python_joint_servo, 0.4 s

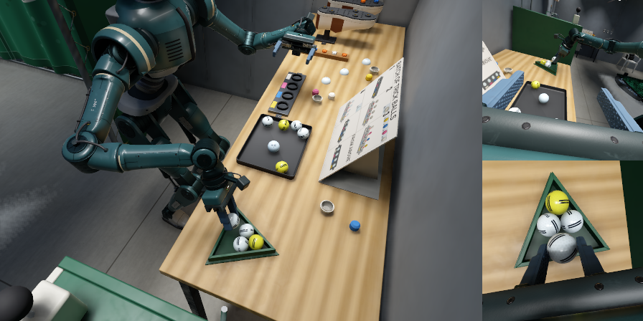R joints 42 70 -42 99 -124 78 17, 503 -461 80, 38 -20 -90, 6 -97 24, 41. L joints 35 32 -12 93 -62 80 -56, 480 130 249, 1 -100 -7, -100 -1 3, 110. Torso joints 356. Base. Camera 690 -840 794, -25 61 -75, 92 38 0
right.servo_j([0.733, 1.222, -0.734, 1.734, -2.160, 1.360, 0.305])
right.gripper.move(0.041)
left.servo_j([0.610, 0.559, -0.211, 1.629, -1.074, 1.394, -0.981])
left.gripper.move(0.110)
torso.move(0.356)
base.move(0.000, 0.000, 0.000)

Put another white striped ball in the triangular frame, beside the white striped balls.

right.servo_j([0.723, 1.230, -0.733, 1.702, -2.155, 1.332, 0.282])
right.gripper.move(0.037)
